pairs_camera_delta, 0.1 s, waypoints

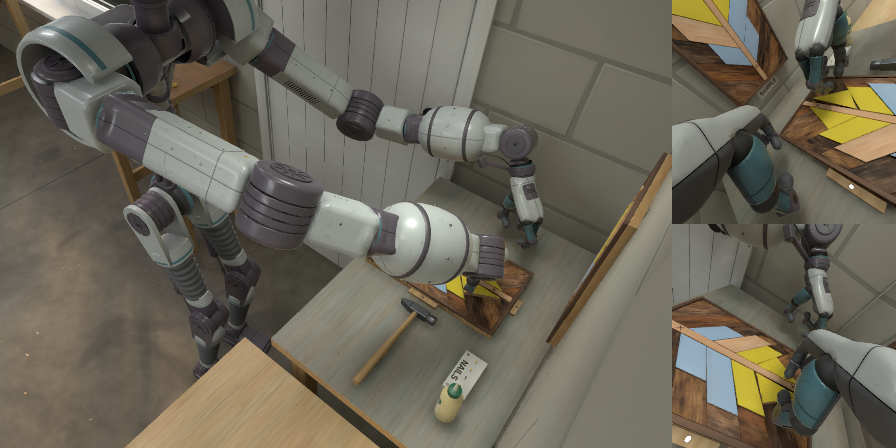R 350 139 1216, -2 66 75, 67 -55 50, 11, tips 24 36 133, 26 80 135, 9 54 93. L 475 30 1329, -2 68 73, -35 -69 64, 28, tips 24 -25 133, 25 -92 135, 9 -54 93. Base. Camera 1897, 3 -69 -73

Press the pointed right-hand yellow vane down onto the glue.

R: position x=+20 y=+25 z=-25 rotation rx=-2.0 ry=-1.1 rz=-0.7 grip=-1 thumb thumb_x=-1 thumb_y=+0 thumb_z=+0 index index_x=+0 index_y=-1 index_z=+1 middle middle_x=+0 middle_y=+0 middle_z=+0 | L: position x=+0 y=+0 z=+0 rotation rx=+0.0 ry=+0.1 rz=+0.1 grip=+1 thumb thumb_x=+0 thumb_y=+0 thumb_z=+0 index index_x=+0 index_y=+0 index_z=+0 middle middle_x=+0 middle_y=+0 middle_z=+0 | base forward=-1 left=+0 turn_left=+0.0
